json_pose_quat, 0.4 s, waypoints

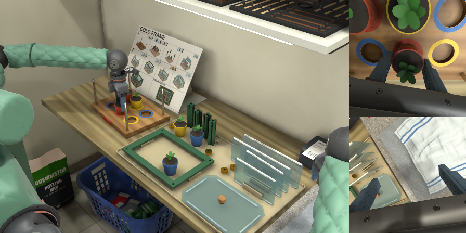R 679 -558 247, 31 14 -94, -27 -94 -23, 110. L 671 389 62, 0 0 -100, -25 -97 0, 54. Base. Camera -43 -835 920, 53 64 -55, 77 -64 0
{"right": {"position": [0.679, -0.558, 0.247], "rotation": [0.097, -0.973, 0.152, -0.146], "gripper": 0.110}, "left": {"position": [0.671, 0.389, 0.062], "rotation": [0.001, 0.992, -0.125, -0.002], "gripper": 0.054}, "base": [0.000, 0.000, 0.000]}

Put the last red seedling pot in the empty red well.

{"left": {"gripper": 0.069}}
